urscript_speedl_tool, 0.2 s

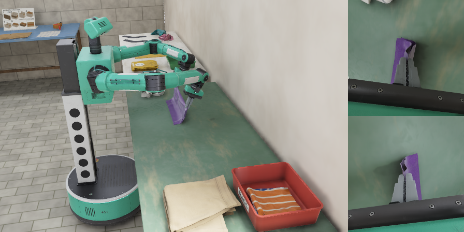R 57 858 1843, -39 92 -8, -90 -40 -16, 2. L -5 857 2182, -39 92 -7, 90 40 16, 2. Base. Camera 968, -1 45 89, 100 3 0

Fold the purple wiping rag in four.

speedl(in_tool([-0.001, -0.124, 0.041, -0.17, -0.02, -0.01]), a=5) # right
rq_move(252) # right
speedl(in_tool([-0.001, 0.124, 0.042, 0.17, -0.03, 0.01]), a=5) # left
rq_move(254) # left
set_base([0.000, 0.000, 0.00])
